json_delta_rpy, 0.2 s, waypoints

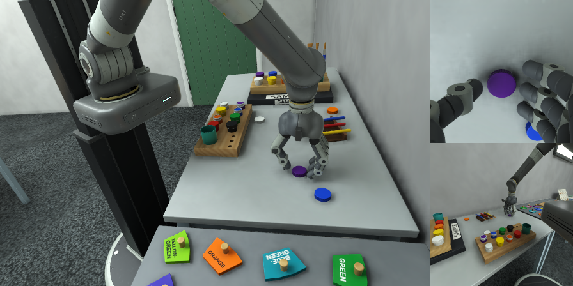R 551 212 33, 0 0 -100, 93 36 0, 47, tips 0 -36 176, 30 34 178, 0 34 178, -30 33 178. Base. Camera 827 -374 530, -61 59 -53, 75 65 -14

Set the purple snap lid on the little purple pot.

{"arm": {"position": {"x": 0.2, "y": -0.4, "z": -8.6}, "rotation": {"roll": 0.0, "pitch": -0.1, "yaw": 0.0}, "grip": 0.24, "thumb": {"thumb_x": 0.0, "thumb_y": 4.5, "thumb_z": 0.0}, "index": {"index_x": 0.0, "index_y": -3.5, "index_z": 0.0}, "middle": {"middle_x": 0.0, "middle_y": -4.4, "middle_z": 0.0}, "ring": {"ring_x": 0.0, "ring_y": -3.5, "ring_z": 0.0}}}
